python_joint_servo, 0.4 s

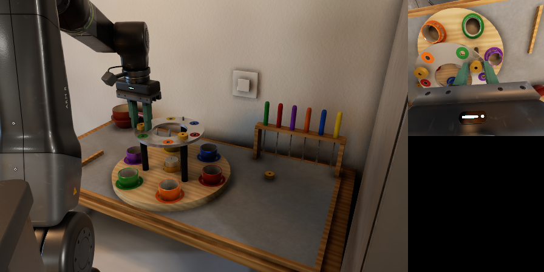R joints 14 24 87 0 69 -150, 481 -169 174, 0 0 -100, 69 73 0, 33. Torso joints 462. Base. Camera -337 -146 511, 88 -21 -42, -23 -97 -1
arm.servo_j([0.236, 0.422, 1.519, -0.003, 1.201, -2.618])
arm.gripper.move(0.033)
torso.move(0.462)
base.move(0.000, 0.000, 0.000)

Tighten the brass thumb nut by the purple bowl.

arm.servo_j([0.237, 0.423, 1.517, -0.002, 1.204, -2.619])
arm.gripper.move(0.016)
